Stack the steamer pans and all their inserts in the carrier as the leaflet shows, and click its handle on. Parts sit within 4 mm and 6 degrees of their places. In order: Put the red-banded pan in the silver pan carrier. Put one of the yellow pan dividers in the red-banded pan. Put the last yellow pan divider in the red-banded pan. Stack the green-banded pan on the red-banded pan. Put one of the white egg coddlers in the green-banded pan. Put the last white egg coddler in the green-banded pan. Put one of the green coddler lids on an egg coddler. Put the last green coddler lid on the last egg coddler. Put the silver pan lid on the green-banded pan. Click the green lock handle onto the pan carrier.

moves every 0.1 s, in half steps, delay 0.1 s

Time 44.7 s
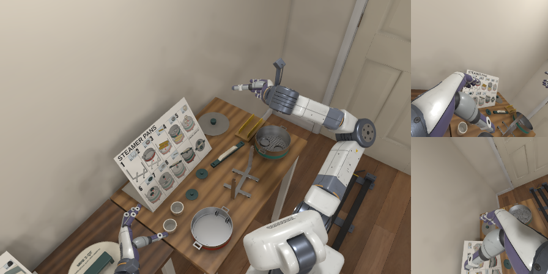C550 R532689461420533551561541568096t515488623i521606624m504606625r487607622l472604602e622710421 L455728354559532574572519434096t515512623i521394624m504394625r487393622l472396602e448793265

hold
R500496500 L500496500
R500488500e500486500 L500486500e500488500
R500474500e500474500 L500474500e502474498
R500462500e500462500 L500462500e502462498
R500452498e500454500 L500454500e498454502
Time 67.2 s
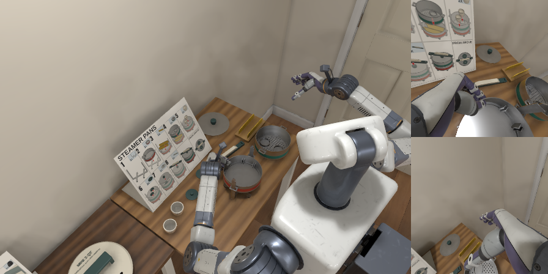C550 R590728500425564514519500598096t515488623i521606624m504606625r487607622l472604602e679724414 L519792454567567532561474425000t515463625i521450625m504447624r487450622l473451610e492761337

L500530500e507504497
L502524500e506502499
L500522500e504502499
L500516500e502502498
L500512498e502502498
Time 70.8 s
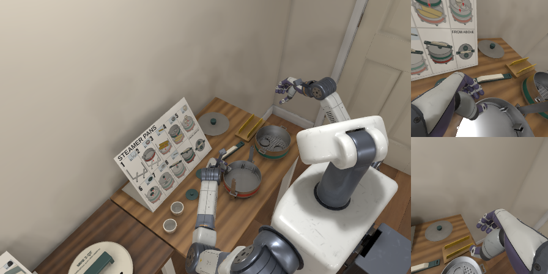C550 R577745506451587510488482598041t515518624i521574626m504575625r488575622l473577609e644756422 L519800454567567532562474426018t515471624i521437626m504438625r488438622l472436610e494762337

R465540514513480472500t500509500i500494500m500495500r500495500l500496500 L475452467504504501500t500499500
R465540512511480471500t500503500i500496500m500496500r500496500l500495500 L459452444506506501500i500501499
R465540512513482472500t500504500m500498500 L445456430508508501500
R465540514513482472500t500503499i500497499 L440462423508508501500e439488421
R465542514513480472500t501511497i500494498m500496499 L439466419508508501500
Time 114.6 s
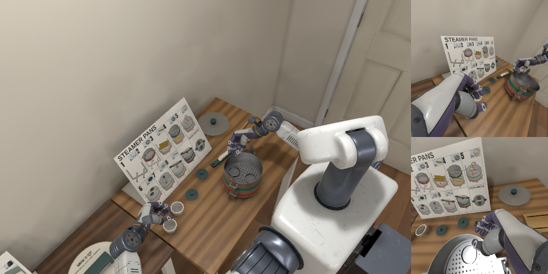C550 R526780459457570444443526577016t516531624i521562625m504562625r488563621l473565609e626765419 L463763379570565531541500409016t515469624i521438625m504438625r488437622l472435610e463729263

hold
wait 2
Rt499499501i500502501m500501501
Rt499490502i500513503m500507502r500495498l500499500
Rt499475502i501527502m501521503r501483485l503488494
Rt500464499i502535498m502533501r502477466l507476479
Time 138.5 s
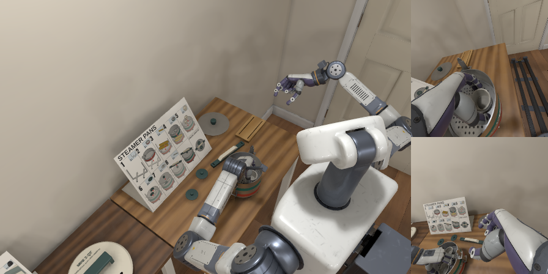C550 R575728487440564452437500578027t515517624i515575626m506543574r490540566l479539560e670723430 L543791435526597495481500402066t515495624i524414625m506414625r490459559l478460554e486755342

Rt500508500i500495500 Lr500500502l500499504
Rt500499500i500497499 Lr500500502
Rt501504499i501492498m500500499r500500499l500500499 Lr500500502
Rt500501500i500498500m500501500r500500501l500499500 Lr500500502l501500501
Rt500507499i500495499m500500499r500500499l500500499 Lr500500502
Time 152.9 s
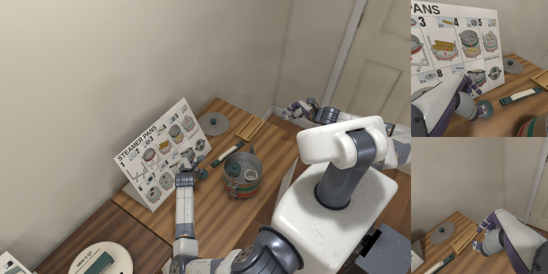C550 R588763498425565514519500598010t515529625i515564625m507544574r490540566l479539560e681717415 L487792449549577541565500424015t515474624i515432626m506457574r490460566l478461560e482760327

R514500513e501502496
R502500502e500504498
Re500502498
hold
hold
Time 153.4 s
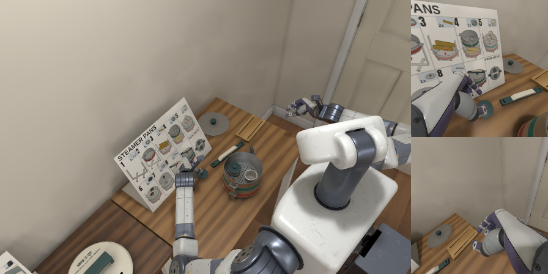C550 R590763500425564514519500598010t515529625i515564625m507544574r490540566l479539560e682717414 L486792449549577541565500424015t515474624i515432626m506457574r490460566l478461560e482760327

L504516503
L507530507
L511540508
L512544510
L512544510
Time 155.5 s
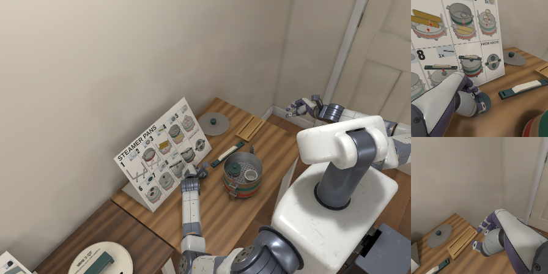C550 R590763500425564514519500598010t515529625i515564625m507544574r490540566l479539560e682717414 L491807452549577541565500424003t516467625i516441626m506457575r490460566l478461560e488762331

Lt500493497i502512497m500500497r500500497l501500497
Lt500489496i502514495
L500490500i502512496m500500497r500500497l501499497
L500472500m500500497r500500497
L500446502t500492498i501507498m500500497r500500497l501500498
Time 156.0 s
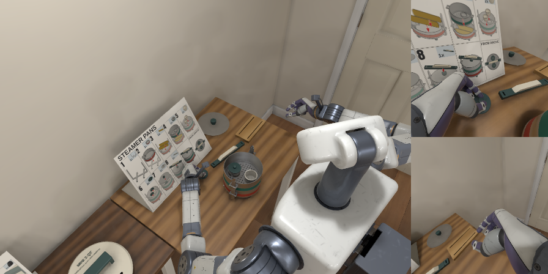C550 R590763500425564514519500598010t515529625i515564625m507544574r490540566l479539560e682717414 L491807452549577541565500424001t516466624i516444625m506456572r490460563l479461557e488762331

L500424502t500496499i500504499m500500497r500500497l500500498
L502410500t501496499m500500497r500499498
L507404497500504500500l500499499
L521404494500508500500e471484503
L539412488500516500500t501494499i501506498r500499499
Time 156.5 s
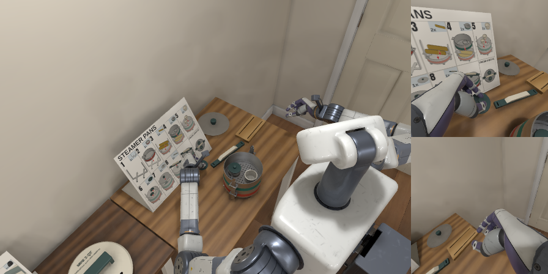C550 R590763500425564514519500598010t515529625i515564625m507544574r490540566l479539560e682717414 L492784452549577541563500423002t515466624i516443626m506456567r490459559l479460554e483759331

L560430482500524500500t501493498i501507497m500500499l500500499
L577448477500530500500t501491498i501508497m500499498r499499498l500499499
L588468472500534498500t501490497i501509497m500499497l500499498
L592482471500536498500t501489497i501510497r500499498
L594490471500536500500m500500498
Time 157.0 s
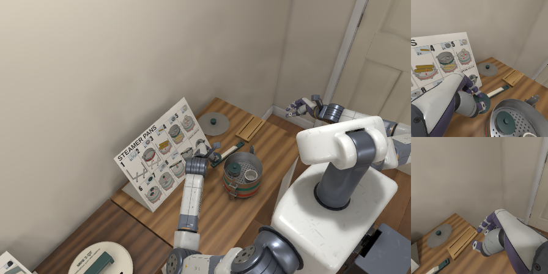C550 R590763500425564514519500598010t515529625i515564625m507544574r490540566l479539560e682717414 L511770446558577528543500410001t516466624i516443625m506455564r490458557l478458552e480757331

L594492471500536500500i502511496r500499499l500500499
L592498471500536498500t501491497i501510497
L594508471498536498500t502489496i502511496
L583526476498532500500t501491497i501509497
L560548482500524500500t501492498i501508497
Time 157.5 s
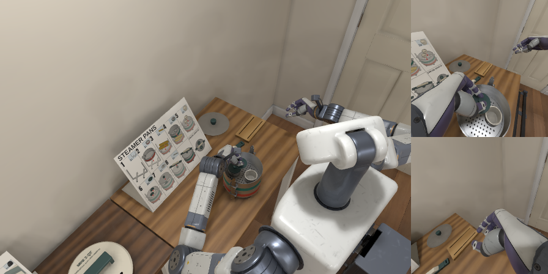C550 R590763500425564514519500598010t515529625i515564625m507544574r490540566l479539560e682717414 L536770437564577507511500401001t516466624i516444625m506455563r490457556l478458551e483758334

L537558488500514500500t501493498i501506498
L515550496t501495499i501504499m500500501r500500501l501500501
L502536498m500500502r500501502l501501502
Lm500501503
Lr500501502l500501502
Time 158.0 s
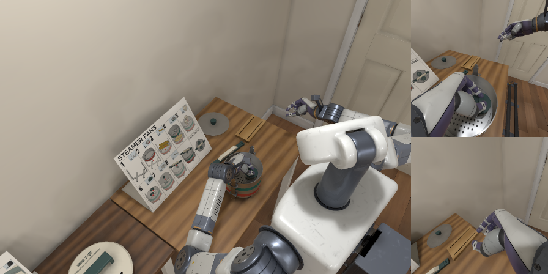C550 R590763500425564514519500598010t515529625i515564625m507544574r490540566l479539560e682717414 L543781435564577501502500400002t516466624i516443626m506455564r490457557l478459552e486760333

hold
L500500500
hold
L502500500
L502502502
L502506500
L500510500
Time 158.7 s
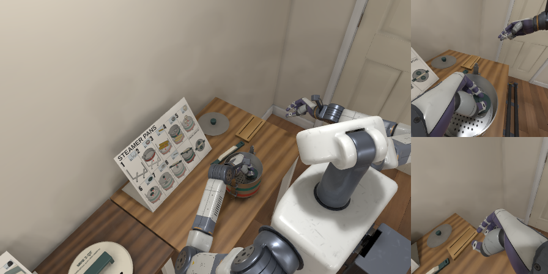C550 R590763500425564514519500598010t515529625i515564625m507544574r490540566l479539560e682717414 L543782435564577502503500400001t516466624i516443626m506456566r490458559l478460554e486761333

L500510500
L500510500
L500510500502500502500
L500508500
L500504500500500500500
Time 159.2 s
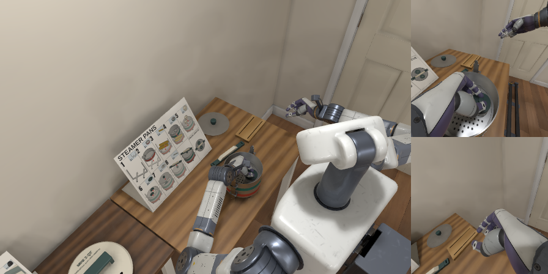C550 R590763500425564514519500598010t515529625i515564625m507544574r490540566l479539560e682717414 L543785435563577502503501400001t516466624i516443626m506456566r490458559l478460554e487761332

hold
hold
R478508508t500494500i500506501 Lt500497499i500504499
R455516517t500487500i500513501 Lt500499500i500501500
R432524527500502498500i500511500 Lt500501500i500499500
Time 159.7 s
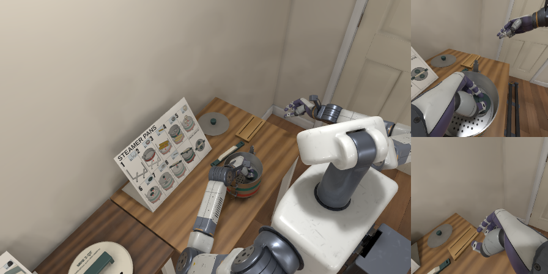C550 R587764501425564514519500598015t515526625i515568626m507544574r490540566l479539560e681719416 L543785435564577502503500400002t516466624i516443626m506456566r490458559l478460554e487761332

R417530533e446534566 Lt500503500i500497500
R413530534500502498500e440528569 Lt500505500i499495500
R417530533499502496500e433542558 Lt500506500i499493500m500501503r500500502l500500502
R415532534e424562544 Lt499502500m500500505r500500503
R411532534e413570534 L500498498i499497499m500500505r500499503
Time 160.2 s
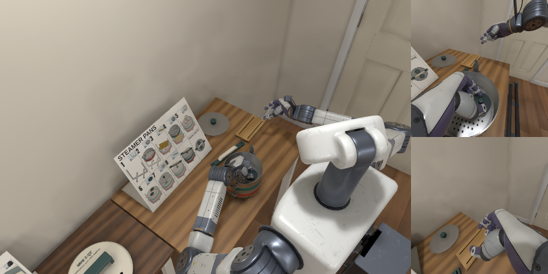C550 R563773511427566515521500598029t515516625i515577625m507544574r490540566l479539560e662732433 L543785435564577502503500400011t516472624i516436626m506457569r490458561l478460555e487761332

R407530535500500498500e408566527 L500482500m500500504r500500502l500500502
R407532535e401562524 L498462500m500500502r500500502
R407532535501502496500e397552521 L492436497m500500502
R407532533 L484422489500498498500r500500502l501500502
R407532533500502498500 L462424473500494498500r500501501
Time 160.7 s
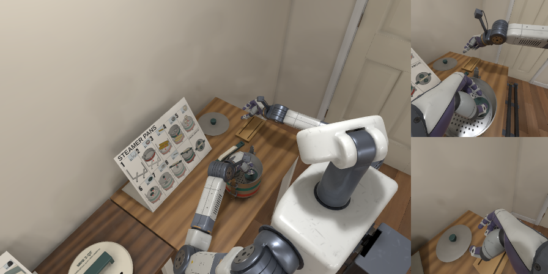C550 R540781519428568515521500598029t515516625i515577625m507544574r490540566l479539560e641745439 L542775435564577502503501400011t515471624i515435625m507457573r490458564l478460557e485759333

R409532533498502498500 L439442455501492496500r500501501
R413530532 L422464446501490494500r500501501l500501501e448488434
R420530529500502498500 L415484441501490494500
R435526523500502498500 L413494438501490494500
R452518518 L415498439501488494500
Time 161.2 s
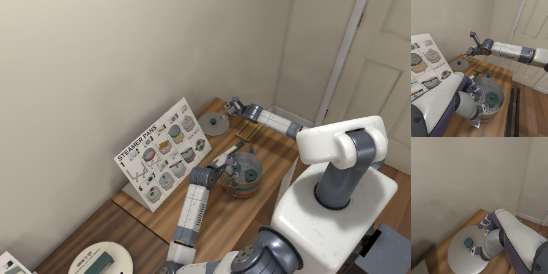C550 R515790528430569515521500598029t515516625i515577625m507544574r490540566l479539560e608750443 L522764420566574510513501401011t515471624i515435625m507457574r490459566l478461560e472755315

R476510510 L415500439501488494500
L415500439499488494500
L415500439499490494500
L415500441501490494500
L413500440501488494500
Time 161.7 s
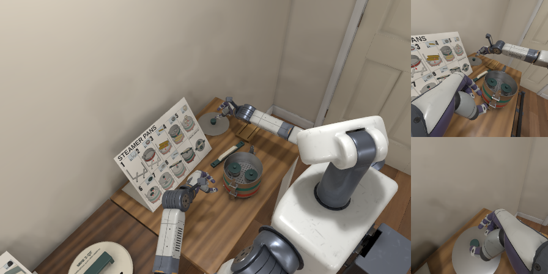C550 R512791529430569516522500598029t515516625i515577625m507544574r490540566l479539560e603750443 L499763404569571518524501403011t515471624i515435625m507457574r490459566l478461560e465749291

L413500438501488494500
L413500438501488494500
L413500438501488494500
L415500441501488494500
L417502441501490494500
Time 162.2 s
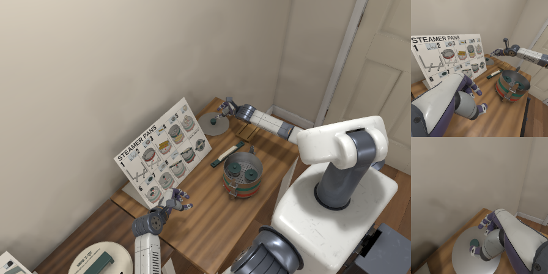C550 R512791529430569516522500598029t515516625i515577625m507544574r490540566l479539560e603750443 L478763389570567526534501406011t515471624i515435625m507457574r490459566l478461560e464741274

L426502449501490494500
L440500457501492496500
L466500476500496498500
L487500492
hold
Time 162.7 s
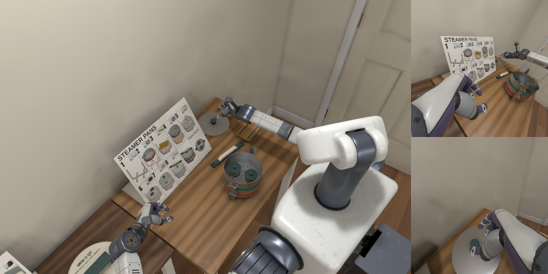C550 R512791529430569516522500598029t515516625i515577625m507544574r490540566l479539560e603750443 L462763378570564531540500409011t515471624i515435625m507457574r490459566l478461560e465734263

hold
R494516501
R487530502
R483538503
R483542505
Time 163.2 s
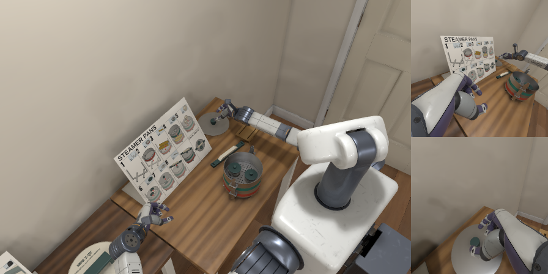C550 R510796530430569516522500598029t515516625i515577625m507544574r490540566l479539560e599751442 L463763378570564531540500408011t515471624i515435625m507457574r490459566l478461560e465734263

R483544503
R485538504
R489530504
R493522503
R496512501
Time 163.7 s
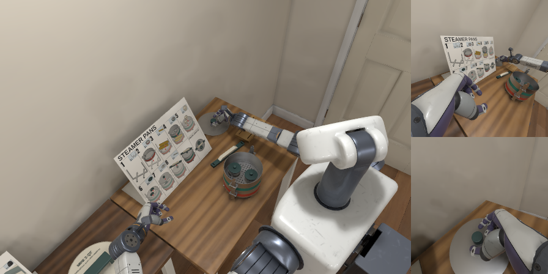C550 R507806531429569516522500598029t515516625i515577625m507544574r490540566l479539560e589750441 L463763378570564531540500408011t515471624i515435625m507457574r490459566l478461560e465734264

hold
R500500500
hold
Rt500506500i500495500
hold
Rt500506500i500495500
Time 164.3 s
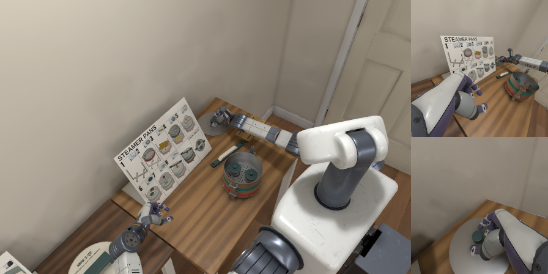C550 R506806531430569516522500598025t515519625i515574625m507544574r490540566l479539560e589750441 L463763378570564531540500408011t515471624i515435625m507457574r490459566l478461560e465734263

Rt500505500i500495500
Rt500505500i500495500
Rt500505500i500495500
Rt500505500i500495500
Rt500499500i500498500
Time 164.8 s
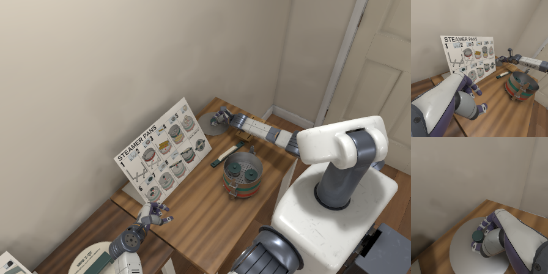C550 R506806531430569516522500598014t515526625i515567626m507544574r490540566l479539560e589750441 L463763378570564531540500408011t515471624i515435625m507457574r490459566l478461560e465734263

Rt500507498i500494498m500500499r500500499l500500499
Rt501514496i502488496m500500497r500500497l500500497
R500496500t501519495i502484495
R500480500m500500497r500500497l501501497e517498507
R500456500i502484495m500500497r500500497e529496511
R502432500m500500497r500500497l501501498e536494514
R500412500m500500497r500500497l500500498e538490517
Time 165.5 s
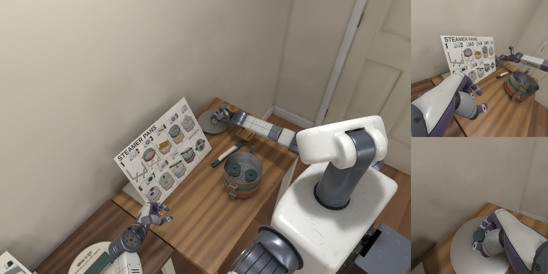C550 R506798531430569516522500598012t514528624i515566625m507544569r491540561l479540555e594749443 L463763379570564531540500408011t515471624i515435625m507457574r490459566l478461560e465734263

R500398500e535486520
R500394498m500500497r500500497l500500498e531480521
R501394492500498500500e529478521
R505396483500496500500t503517495m500500497r499501498l500501498e533480520
R513410462500492500500e546488514
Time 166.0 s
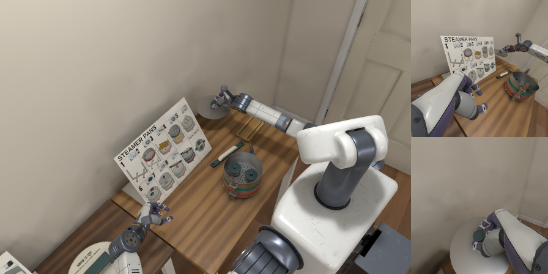C550 R507773529430569516522500598012t514528624i515566625m507544565r491540558l479541553e601745447 L463763379570564531540500408011t515471624i515435625m507457574r490459566l478461560e465734263

R521424439500486500500e562492507
R526452419500482500500t502516495m500501499r500501499l500501499e573498498
R530474410500478500500
R531490402498478500500
R531496402498478500500r500502499
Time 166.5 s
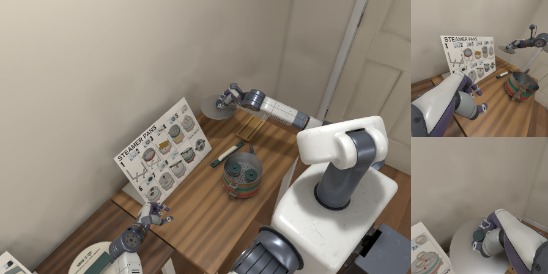C550 R513758510428570506508499600012t515528624i515566625m507545563r490541556l478542551e618744448 L463763378570564531540500408011t515471624i515435625m507457574r490459566l478461560e465734263

R531500400500476502500
R533500400500476502500
R533500400498478500500e572480484
R531500402498478500500e567474487
R529500401500478502500e564474484
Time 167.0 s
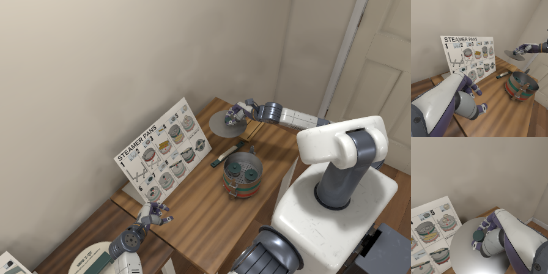C550 R523758480429570490486500599012t515528624i515566625m507545563r490543556l478542551e641741442 L463763378570564531540500408011t515471624i515435625m507457574r490459566l478461560e465734263

R531500400500476500500
R531498402498476500500
R531500402498478500500
R531508402500478502500
R530520408500480502500
